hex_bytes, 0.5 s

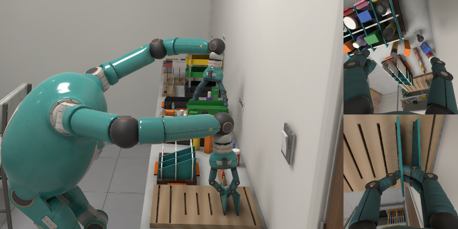R 186 688 1226, 9 100 0, 100 -9 -1, 0, tips 0 -6 144, 12 9 146, -12 9 146. L 180 552 1782, -9 98 -15, 86 -1 -51, 126, tips 0 75 145, 12 -74 147, -12 -74 146. Base. Camera 754, 1 33 94, 100 -2 0

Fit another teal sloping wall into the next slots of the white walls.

82681870281380A7AAFFF800800800800800800800800800800800800800800800000800800800800800800800800800800800800
